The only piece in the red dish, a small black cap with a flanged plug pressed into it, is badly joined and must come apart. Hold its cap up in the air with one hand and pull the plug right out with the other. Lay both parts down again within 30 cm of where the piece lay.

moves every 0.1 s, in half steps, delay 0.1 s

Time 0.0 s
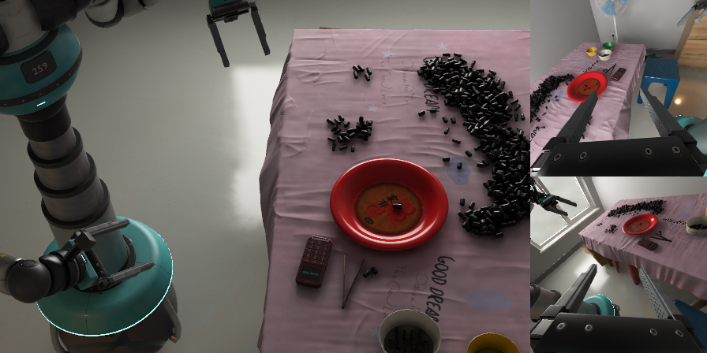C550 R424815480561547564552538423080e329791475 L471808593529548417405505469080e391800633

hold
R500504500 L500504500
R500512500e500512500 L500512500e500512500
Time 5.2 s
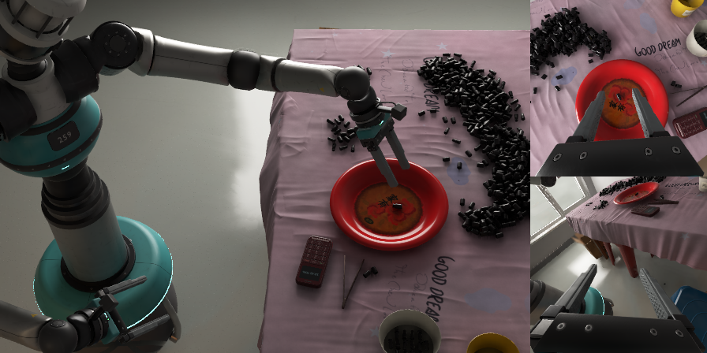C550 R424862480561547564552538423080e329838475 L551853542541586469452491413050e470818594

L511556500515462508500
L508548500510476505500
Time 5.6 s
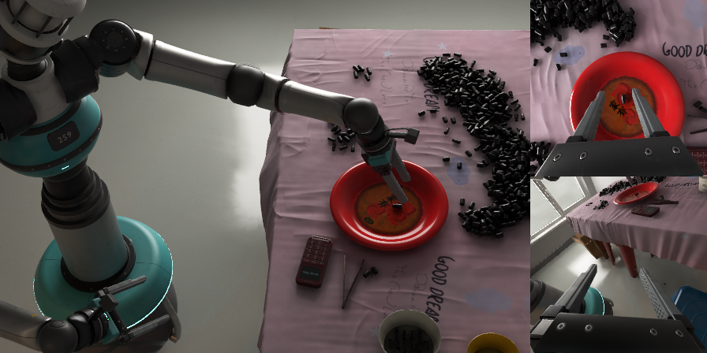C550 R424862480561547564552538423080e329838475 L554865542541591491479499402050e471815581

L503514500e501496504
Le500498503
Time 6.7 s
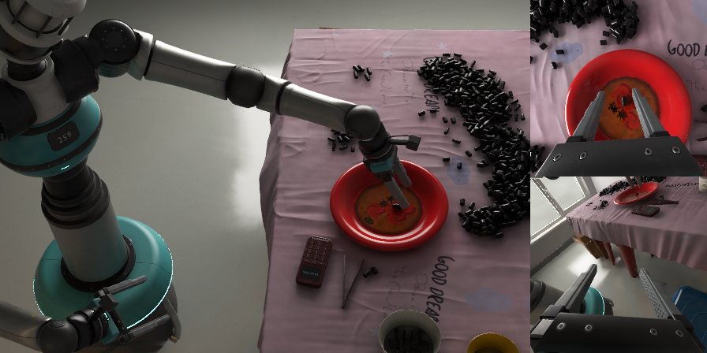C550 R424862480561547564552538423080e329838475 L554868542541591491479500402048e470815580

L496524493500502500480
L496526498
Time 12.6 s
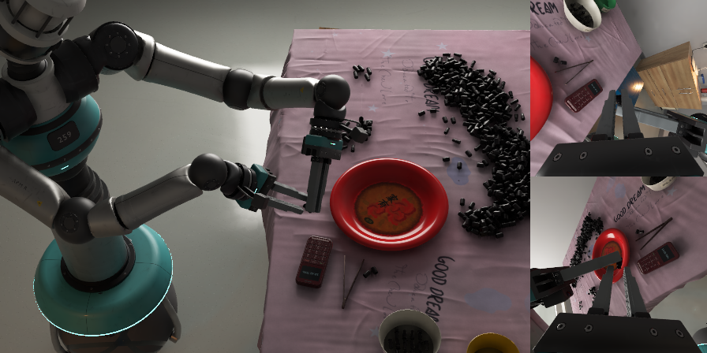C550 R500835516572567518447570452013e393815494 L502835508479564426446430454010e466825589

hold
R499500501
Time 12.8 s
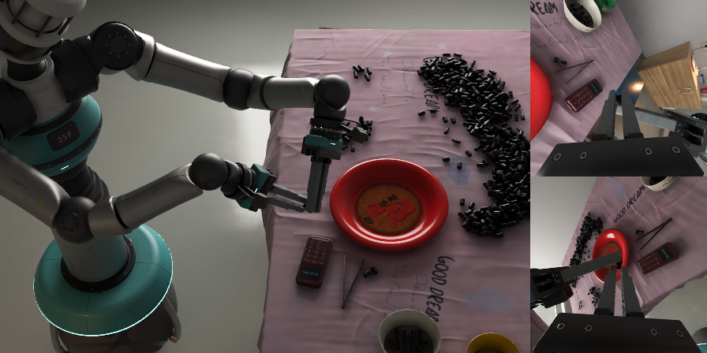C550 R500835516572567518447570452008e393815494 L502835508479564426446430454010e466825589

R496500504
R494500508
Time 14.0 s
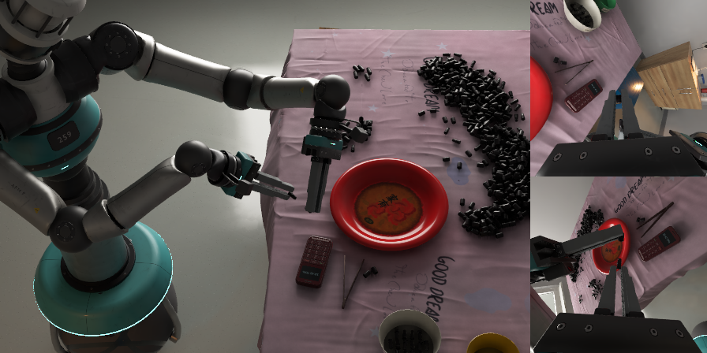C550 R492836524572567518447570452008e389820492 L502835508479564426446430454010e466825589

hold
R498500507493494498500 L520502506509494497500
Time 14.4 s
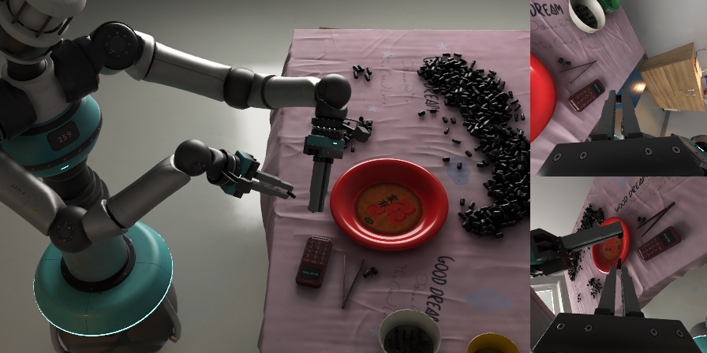C550 R492836526572567518449568448008e389820492 L505835509482567428446432450010e467825589

R497512517462474495500 L588522541535474481500
R501518518459472494500 L595528551535472481500
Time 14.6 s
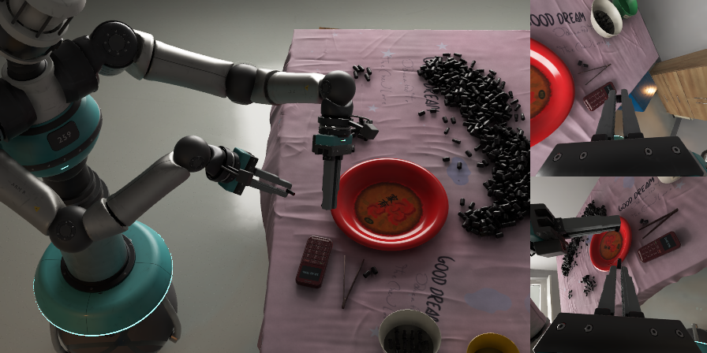C550 R491837527572568515455562436008e390819492 L513837512492576436447442438010e469821588

R505526517458472496500 L592534557535472481500
R507536513459472497500 L587540561532472481500
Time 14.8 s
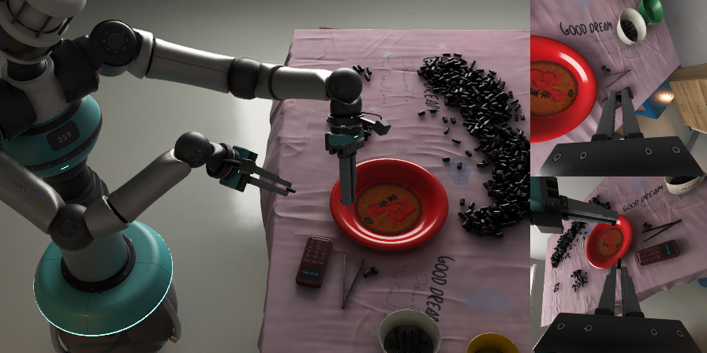C550 R492839529572568512464552423008e390818492 L523840518503584446451454426010e471816587

R508544512459472497500 L583546559529472481500
R508554509459470497500 L577554556529474481500
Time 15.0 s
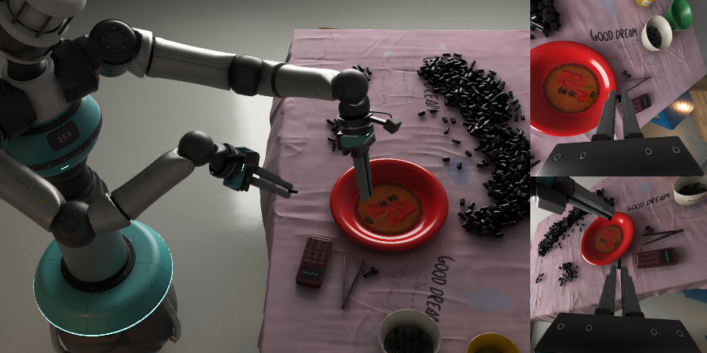C550 R492843530572569509473539412008e391816493 L533845524514589457456466417010e472813587

R510562507460470499500 L572560556530474480500
R511572503460472499500 L562570551529474478500
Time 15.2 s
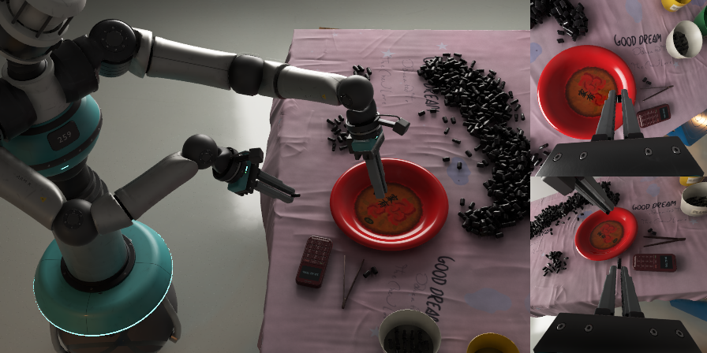C550 R493849531571570506484525405008e392816494 L541851530524592468462479410010e472812586

R508580503462474500500 L554578546526474478500
R506580503473480501500 L539580532520480484500
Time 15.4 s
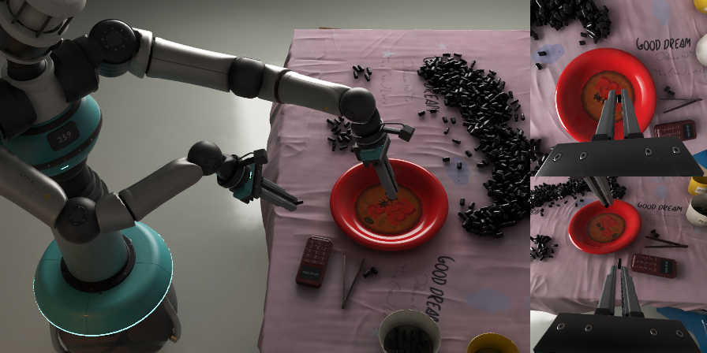C550 R495857532571570503494511401008e393817495 L547859536534592481470491405010e472813585

R504572502484488501500 L525572521513488491500
R503556500 L512558510
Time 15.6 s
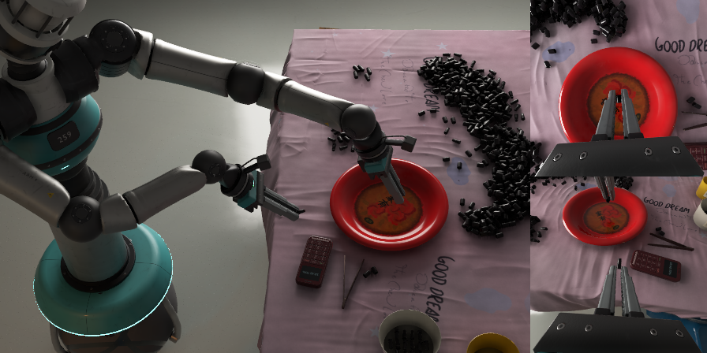C550 R495866532571571502500502400008e393819498 L551868539540591489476499403010e471815582

R500540500 L505542506
R499522501 L501524501
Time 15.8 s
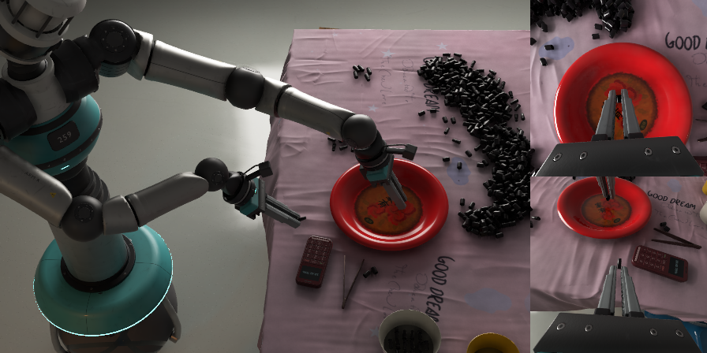C550 R495871532571571501502500400008e393821500 L552873540541591491478500403010e470816580

R500510500 L500510500
L499504499
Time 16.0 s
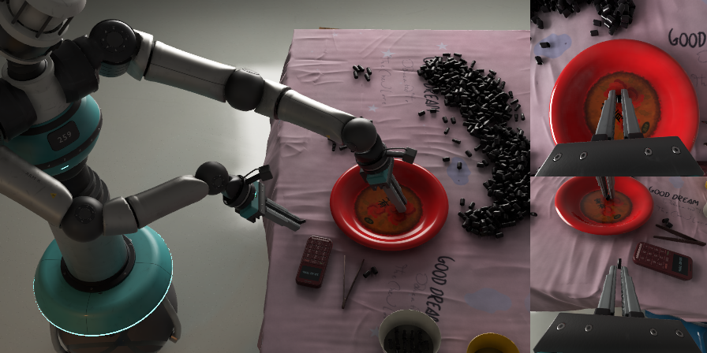C550 R495873532571571501502500400008e393823501 L552875540541591491477500403010e470817579

hold
hold
R500502500 L500502500500500500500
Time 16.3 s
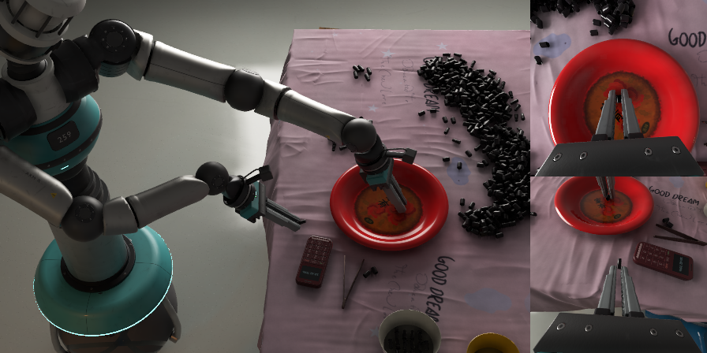C550 R495874532571571501501500400008e393823501 L552875540541591491477500403010e470817579

R500506500
R500510500
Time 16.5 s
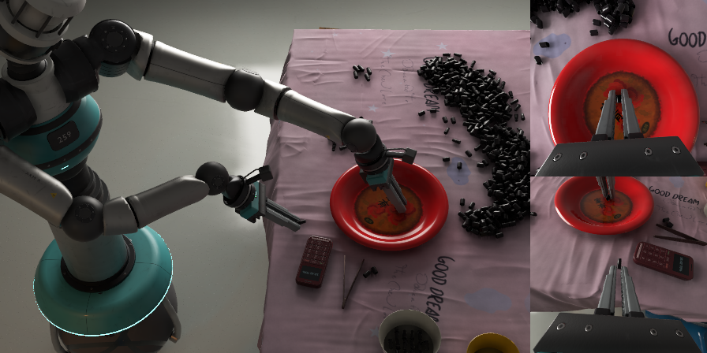C550 R495874532571571501501500400008e393823501 L552875540541591491477500403010e470817579

R500510500
R499510499
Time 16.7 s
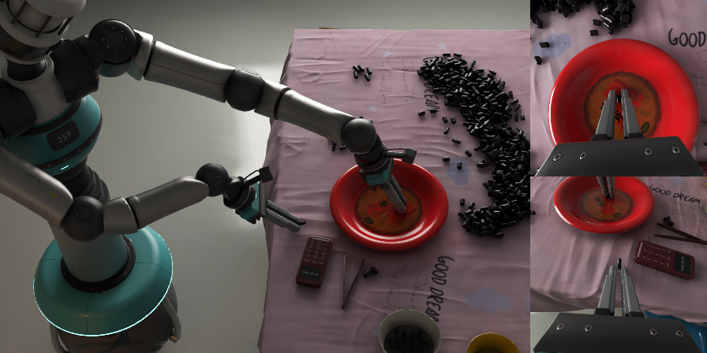C550 R495875532571571501501500400008e393823501 L552875540541591491477500403010e470817579

R500510500
R501510499
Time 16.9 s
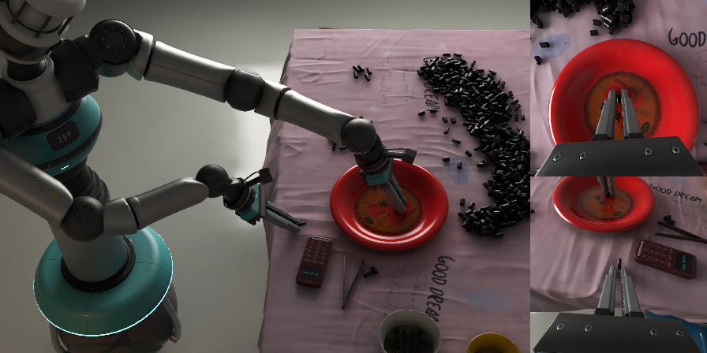C550 R495876532571570501502500400008e392824501 L552875540541591491477500403010e470817579

R500500500 L500500500
hold
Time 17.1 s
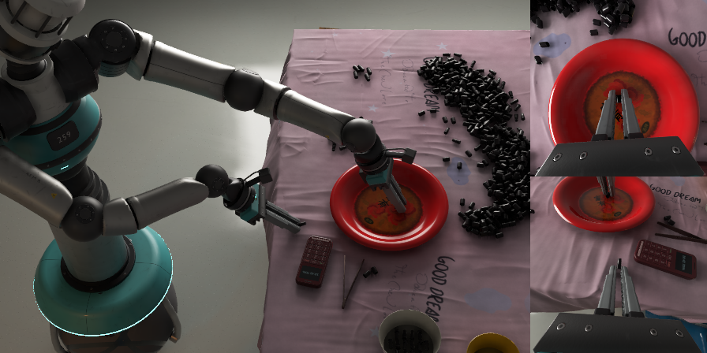C550 R495875532571570501501500400008e392824502 L552875540541591491477500403010e470817579

hold
hold
hold
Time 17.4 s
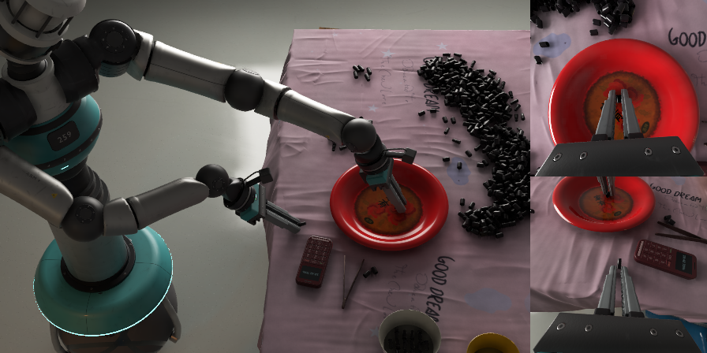C550 R495876532571571501501500400008e393824502 L552875540541591491477500403010e470817580

hold
R501500499500500500512 L500500500500500500511
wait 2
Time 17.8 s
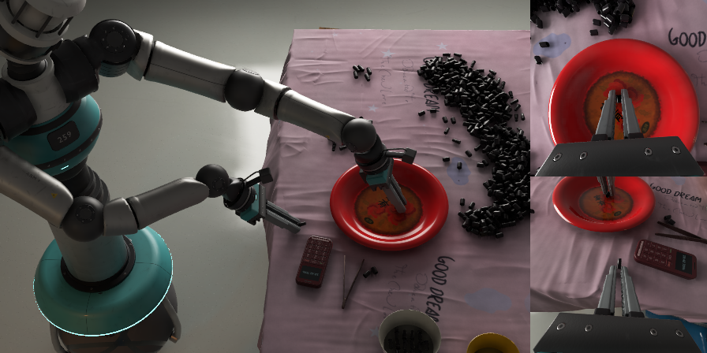C550 R495876532571571501501500400008e393824502 L552875540541591491477500403010e470817580

hold
R499494499500500500508 L500494500500500500508
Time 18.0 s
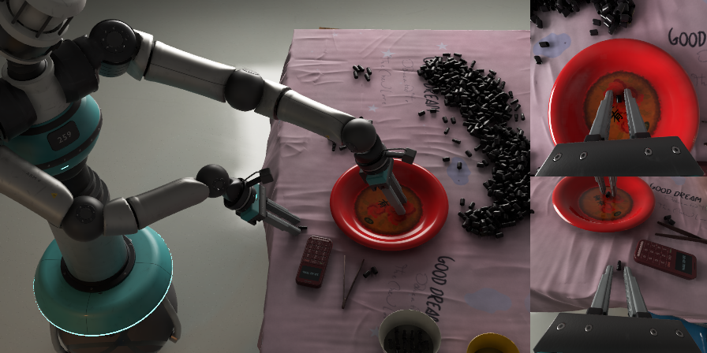C550 R495875532571571501501500400020e393824502 L552875540541591491477500403021e470817580

R497482500 L500482500
R494464500500500500522 L497462500500500500522
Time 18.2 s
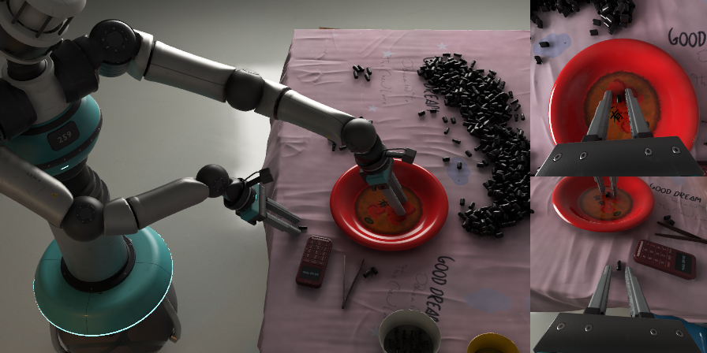C550 R495875532571571501501500400028e393824501 L552875540541591491477500403029e470817580

R490448501 L496444501
R483436499 L490432501
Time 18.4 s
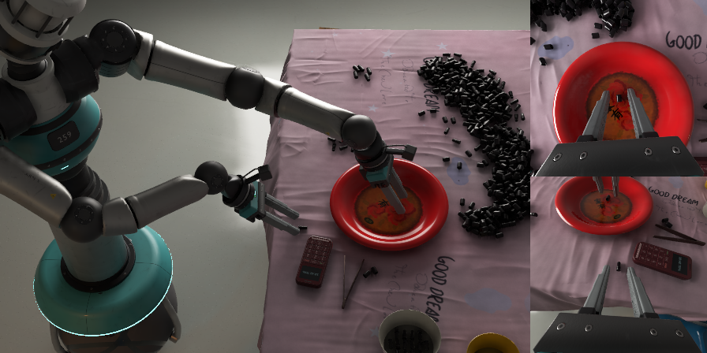C550 R495872532571571501501500400037e392822500 L552871540541591491477500403037e470816581

R476432501 L486424502
R470434500 L481426504
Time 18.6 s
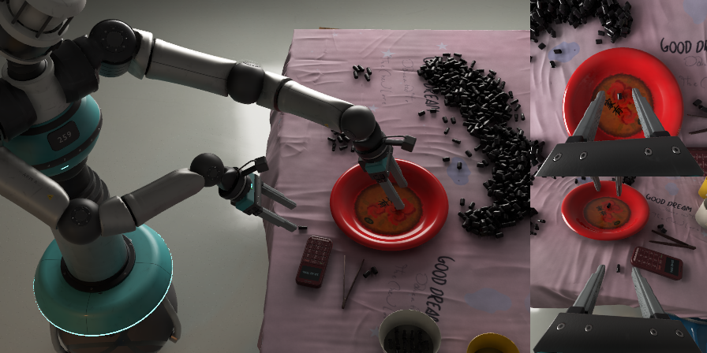C550 R493865532571571501501500400050e392820497 L551864540541591491477500403051e471814584

R466440499 L480432502
R472454499 L483448502
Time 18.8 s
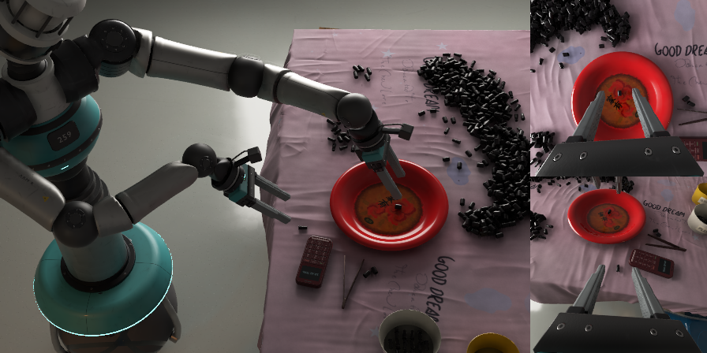C550 R490858532571571501501500400050e391818493 L549856540541591491477500403051e472813586

R483474499 L490468501
R494490500 L496486501
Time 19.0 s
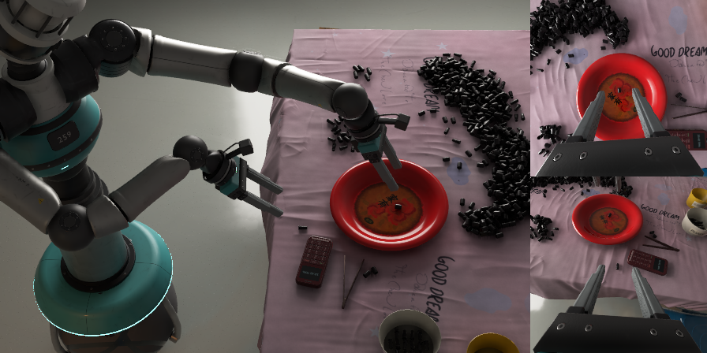C550 R486852532571571501502500400050e390816490 L547850541541591491477500403051e472811588

hold
hold
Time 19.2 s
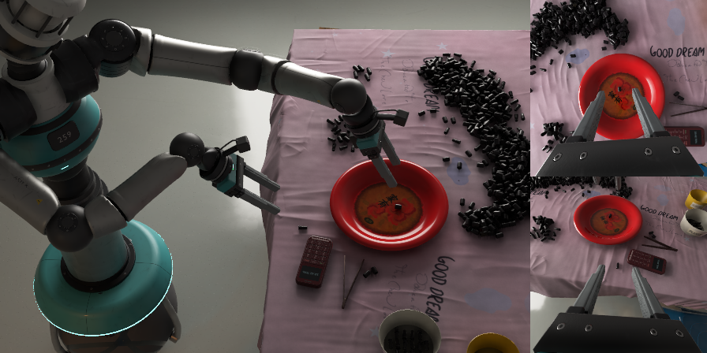C550 R486851532571571501501500400050e390815490 L547848541541591491477500403051e472810589

hold
hold
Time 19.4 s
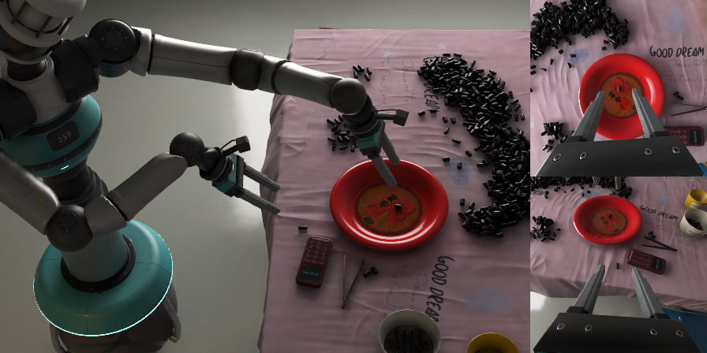C550 R486851532571571501501500400050e390815490 L547848541541591491477500403051e472810589

hold
hold
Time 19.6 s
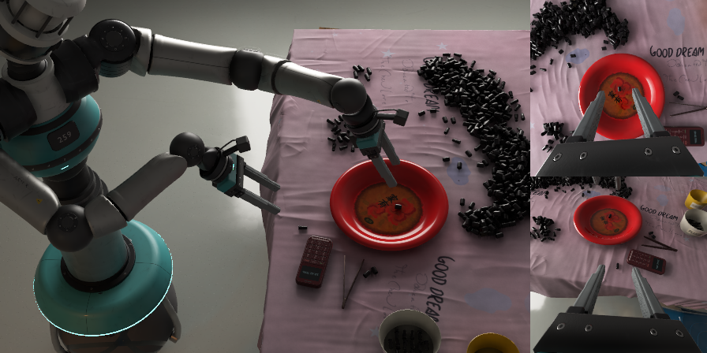C550 R486851532571571501501500400050e390815490 L547848541541591491477500403051e472810589

hold
hold
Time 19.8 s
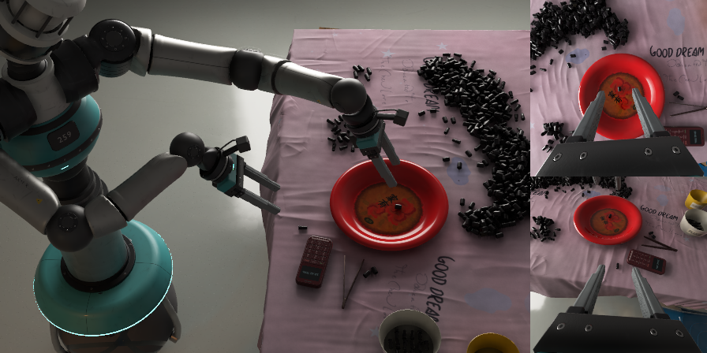C550 R486851532571571501501500400050e390815490 L547848541541591491477500403051e472810589

hold
hold
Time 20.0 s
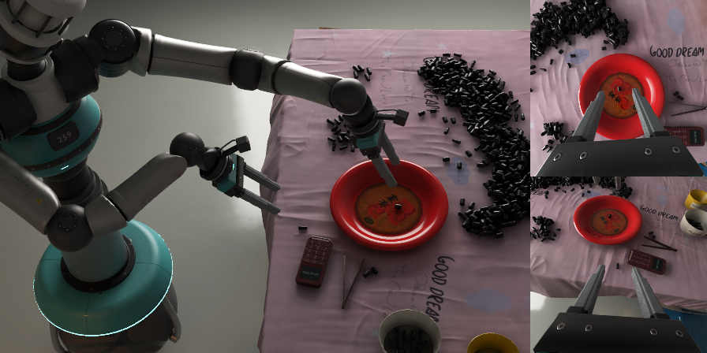C550 R486851532571571501501500400050e390815490 L547848541541591491477500403051e472810589

done
